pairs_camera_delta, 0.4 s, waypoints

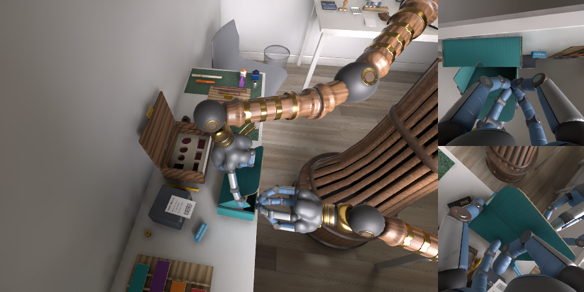R 87 84 771, 39 56 73, -17 82 -54, 183, tips 0 -89 185, -26 0 113, 0 114 176, -46 -2 177. L 140 189 733, -87 -3 49, 3 99 11, 7, tips 0 12 173, 12 -2 176, -3 -15 176, -18 1 178. Base. Camera 831, -2 -57 -82

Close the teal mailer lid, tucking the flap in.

R: position x=+13 y=+10 z=+12 rotation rx=+1.4 ry=-8.4 rz=+5.8 grip=-15 thumb thumb_x=+0 thumb_y=+22 thumb_z=+2 index index_x=+0 index_y=+0 index_z=+0 middle middle_x=-1 middle_y=-27 middle_z=+8 ring ring_x=-2 ring_y=+5 ring_z=+2 | L: position x=+53 y=-39 z=-23 rotation rx=+0.6 ry=-3.0 rz=-1.9 grip=+16 thumb thumb_x=+0 thumb_y=+9 thumb_z=+5 index index_x=+10 index_y=+1 index_z=+2 middle middle_x=+2 middle_y=-7 middle_z=+2 ring ring_x=-5 ring_y=-1 ring_z=+1 | base forward=+0 left=+0 turn_left=+0.0
